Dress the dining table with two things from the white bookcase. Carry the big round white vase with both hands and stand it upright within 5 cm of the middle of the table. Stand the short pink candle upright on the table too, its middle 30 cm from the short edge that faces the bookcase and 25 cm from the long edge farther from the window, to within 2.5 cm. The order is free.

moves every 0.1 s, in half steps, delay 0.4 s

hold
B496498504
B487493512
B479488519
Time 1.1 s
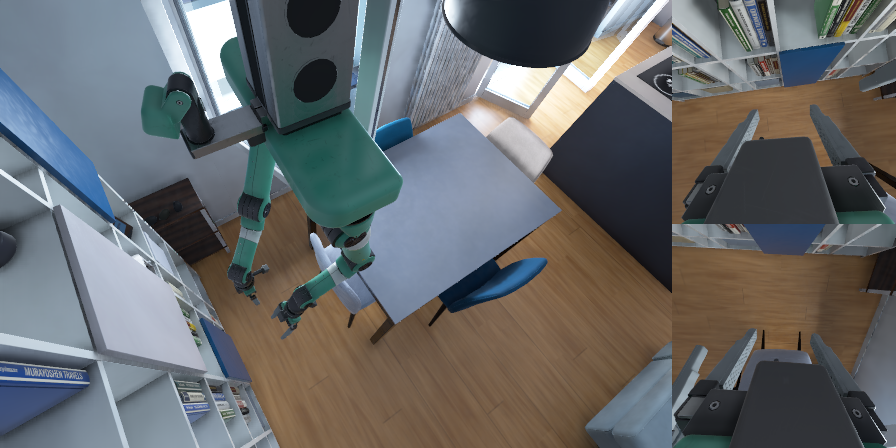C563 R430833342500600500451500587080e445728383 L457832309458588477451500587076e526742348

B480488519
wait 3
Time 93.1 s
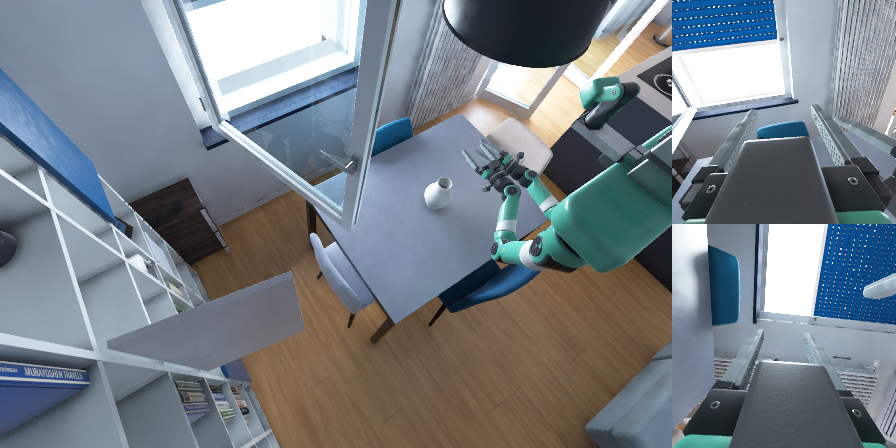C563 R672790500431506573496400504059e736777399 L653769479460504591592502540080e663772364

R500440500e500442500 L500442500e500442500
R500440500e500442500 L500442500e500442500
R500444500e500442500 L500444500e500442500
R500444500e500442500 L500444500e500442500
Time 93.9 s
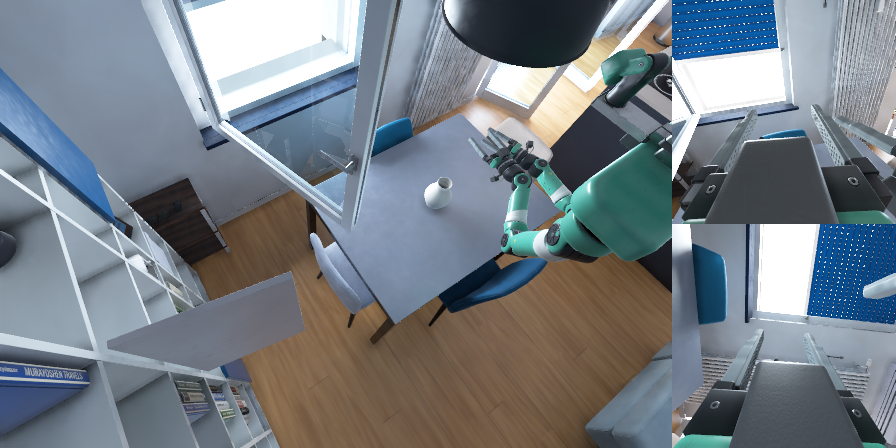C563 R672772500431506573496400504059e736758399 L653750479460504591592502540080e663753364

R500476500e500470500 L500476500e500472500
hold
R500492500
hold
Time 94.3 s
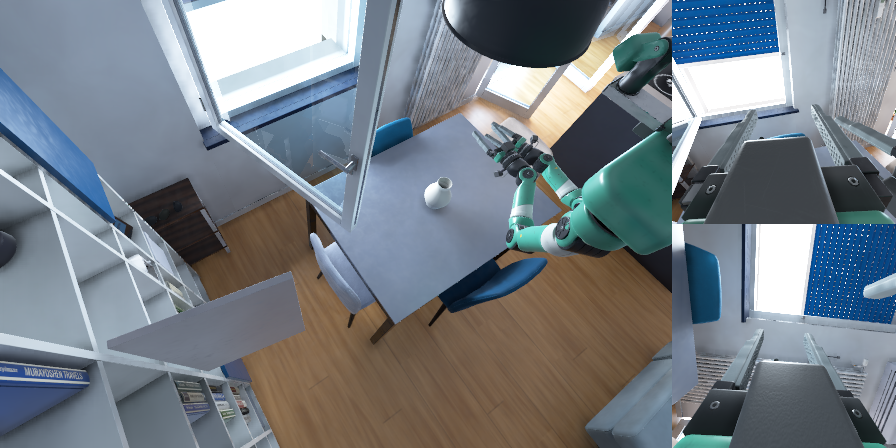C563 R672764500431506573496400504059e736749399 L653742480460504591592502540080e663744364

hold
hold
R500498500500500500504 L498498499502500501489
R507488503500504504500 L488500497503500503500
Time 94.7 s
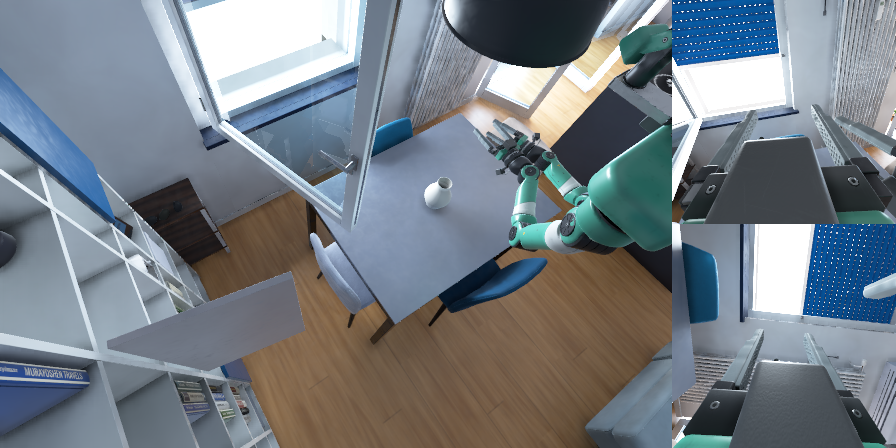C563 R672761500431506573496400504059e736746399 L653739479460504591592502540080e663741364

R519474508499510513507 L477506493502502505477
R540452514498520525500 L457516484502504512500
R560434518496528537500 L441526476504506517466
R577424518492534546500 L432540466501508520500
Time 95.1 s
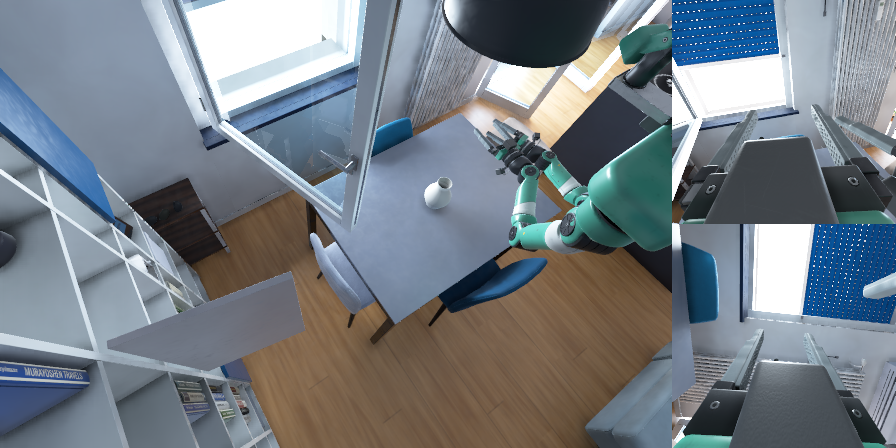C563 R672761500431506573496400504059e736746399 L653739479460503591592502540080e663741364

R586424516490536552505 L431552457498510521461
R592428512488536556500 L436564450492512520500
R594436508486536555503 L442572446488512519478
R583448504487530547500 L454568449486512514500
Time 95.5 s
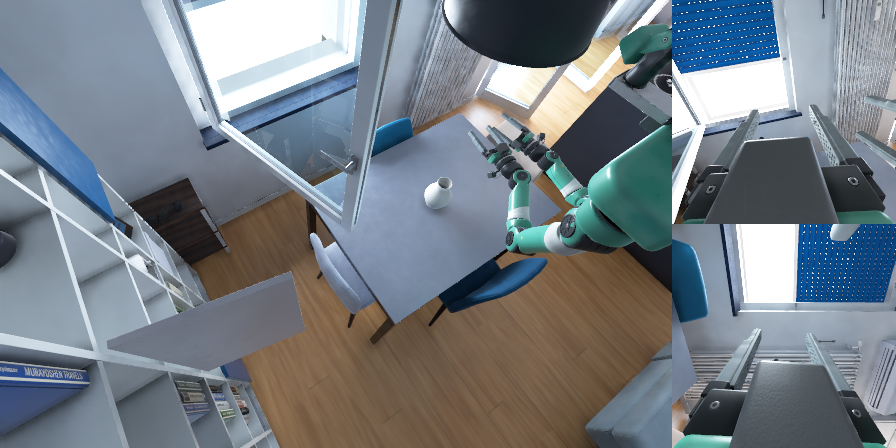C563 R679753502439498579511401505066e737746397 L646742477462499592592507538066e660742361

R567462499489524537500 L466558456487508510500
R555468499492518531500 L475548462489506506500
R551470497495516528500 L479544466490506504500
R558470496493520532503 L478554459487506505489
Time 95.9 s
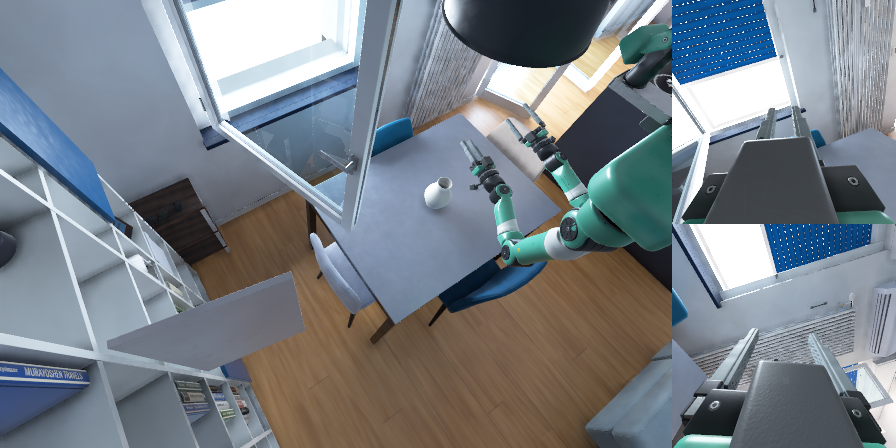C563 R693743504458489590540409507074e739746391 L636752469468499595593519532023e656745351

R577464491493526543500 L476570443482508506500
R583466487492528546503 L475578434481508505488
R575472485493524545500 L481572436481508503500
R562480486494520536500 L485560446484506502500
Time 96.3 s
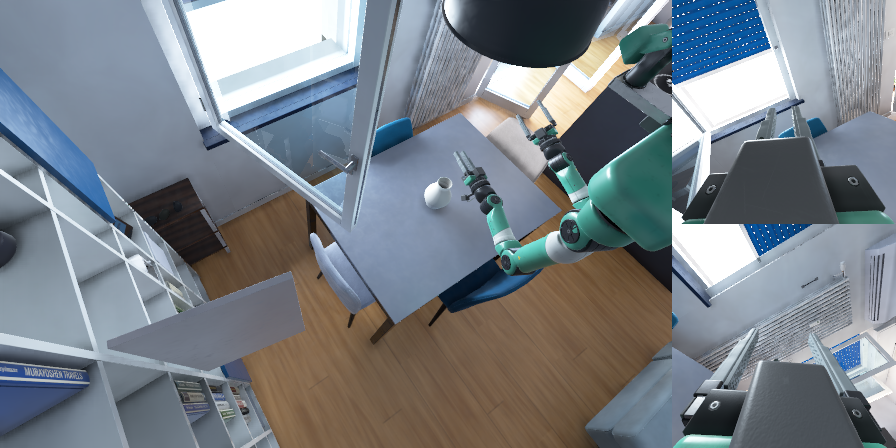C563 R702738504470487594556418506077e740746388 L631760463472504596593524526016e655746345

R553486487493516532500 L491550453487506501500
R551490486492516531500 L494550452487506501500
R560496481487518538500 L501564435484510498500
R567506473481520546500 L510582418478514495500
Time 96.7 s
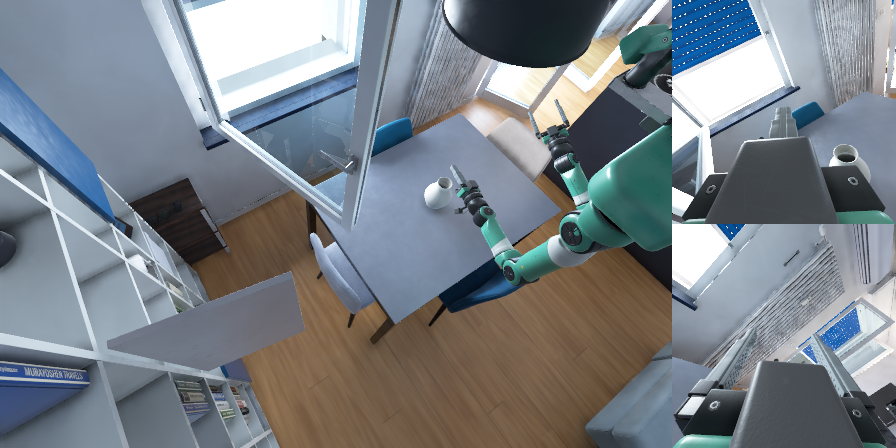C563 R714733502486486598575433501080e741746384 L628771454476513596594529520000e655746337

R565522464472520551500 L526600398471518490500
R550538458465516555500 L541614385465520486500
R524552452459508552500 L558630370454520479500
R498562447454498550500 L567642357446518474500
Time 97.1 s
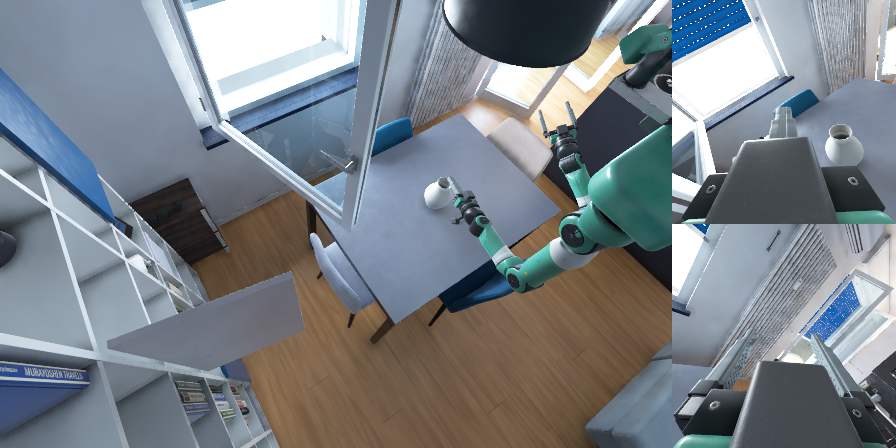C563 R723732499498490599586449497080e742746380 L627780445480521596594530513000e657746332

R469566440451486545500 L575646343437514470500
R448562438453478537500 L574640340434510466500
R441548443461476527500 L561614361440504471500
R448530457473478519500 L544582393454500479500
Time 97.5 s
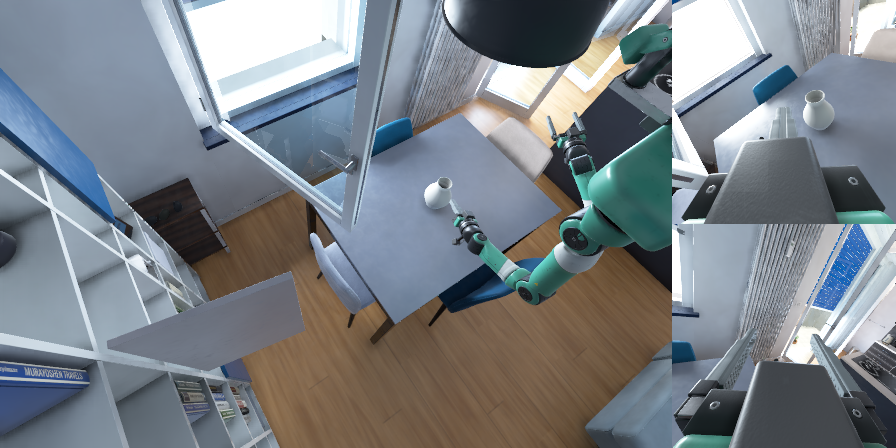C563 R730738493506510599597475497080e744745375 L633798427493540591597524497000e662745323

R465516475 L524546436472500489500
R483506489493492506500 L511522468485500494500
hold
R498500499
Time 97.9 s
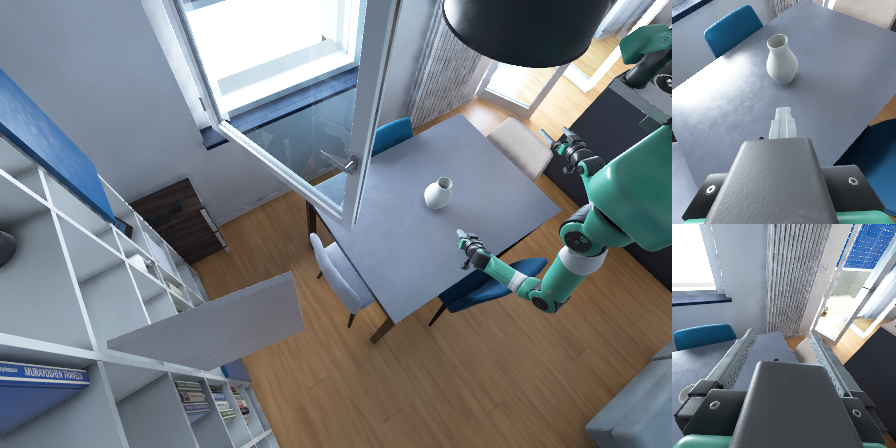C563 R724747483492533594599496510080e746744370 L644818403506568573599505487000e669743317

hold
hold
hold
hold
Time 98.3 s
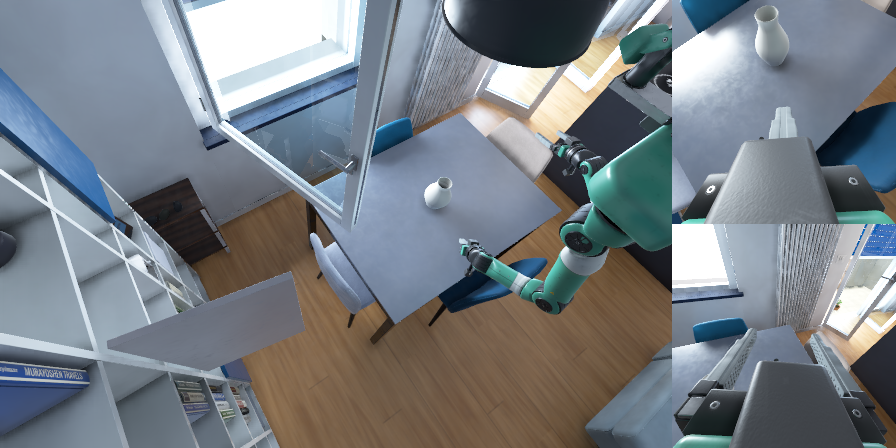C563 R720748481486537592599500515080e746743369 L647823397509574567599500487000e671742315

R502500501
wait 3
B500501501
B502504506
B504511515
B507519525
B510526535
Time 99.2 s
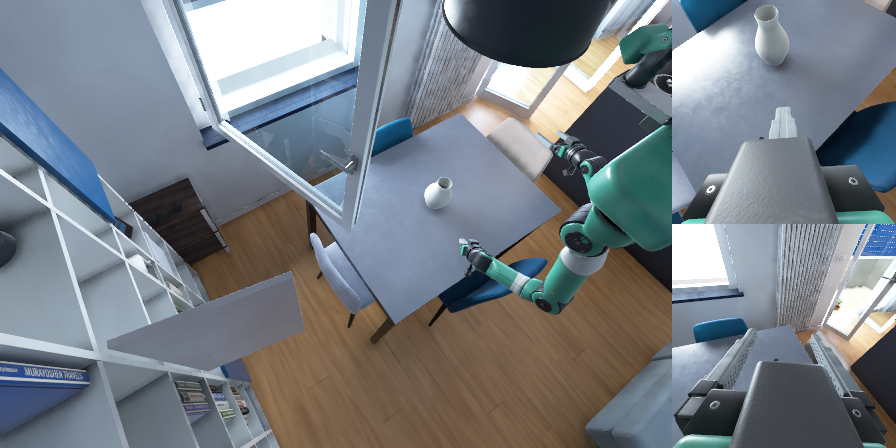C563 R720748481486537592599500515080e746743369 L647823397509574567599500487000e671742316

B512533545
B514540554
B515546561
B517550567
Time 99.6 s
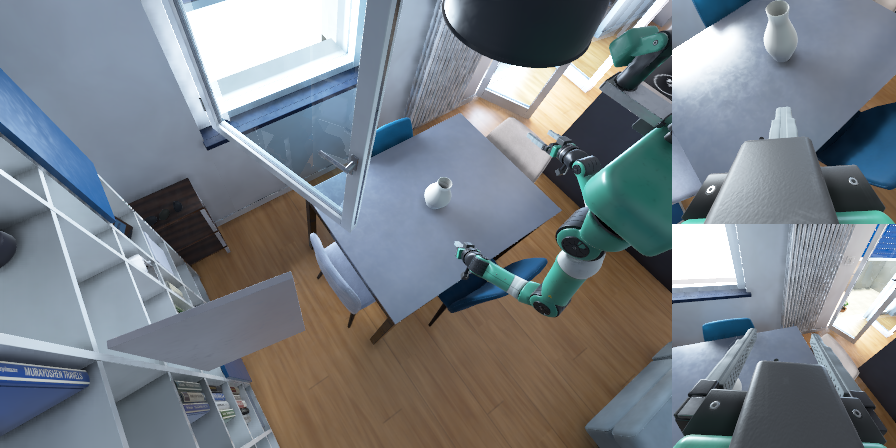C563 R708748481481537591598500520080e741743370 L639823393505574567600500492000e668742313

R501500498 B518554573
B518557577
B519560580
B519561582
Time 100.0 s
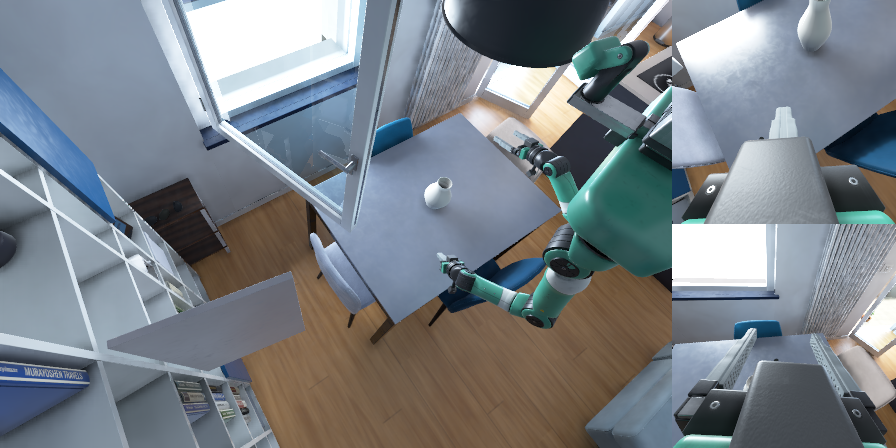C563 R671748476467537587593500536080e723743372 L617822378494574567600500509000e659742305

B519561582
B519560580
B519558578
B518555574
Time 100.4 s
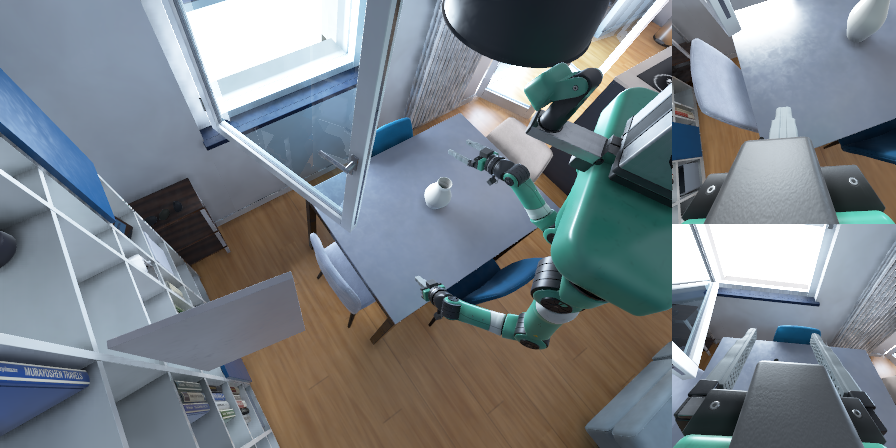C563 R621748459448537577583500556080e696743370 L590823352479574564595500532000e649742291

B517552569
B515547563
B514541556
B512535548
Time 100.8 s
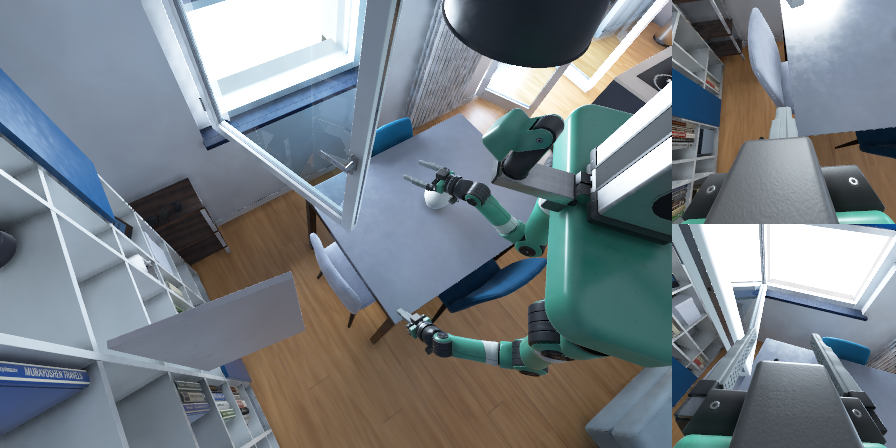C563 R574748430431537562567500574080e669743361 L570822319464574557585500553000e642742273

R500500500 B510529539
B508521529
B506513519
B503506509
